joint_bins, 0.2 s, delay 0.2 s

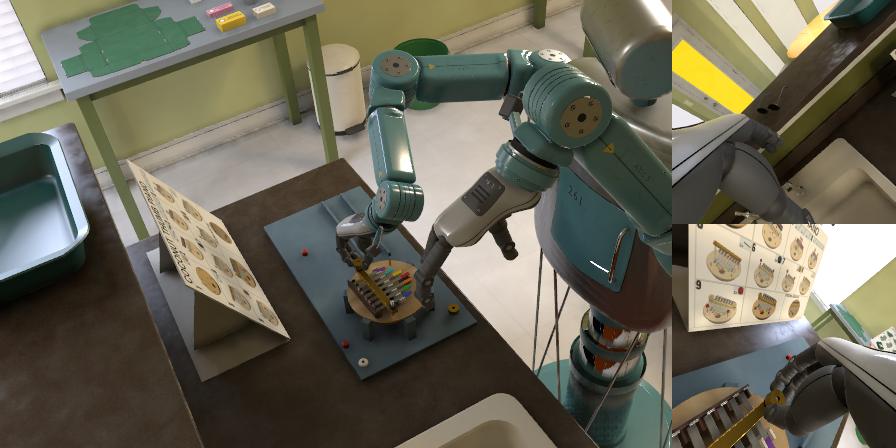R joints 106 28 -110 98 71 -100 135, 516 -209 115, 0 1 -100, 41 -91 -1, 13, tips 16 32 124, 24 61 125, 6 59 125. L joints 127 20 -56 45 63 -108 19, 564 240 524, 0 0 -100, -100 0 0, 96, tips 15 12 123, 21 -106 124, 4 -106 125. Torso joints 353. Base. Camera 876 701 1137, -25 -69 -68, -89 44 -13

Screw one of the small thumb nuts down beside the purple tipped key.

130 115 117 99 158 124 153 1 127 118 131 129 133 129 128 132 130 127 129 128 130 128 128 129 255 128 128 128 128 128 128 128 128 128 129 128 128 128
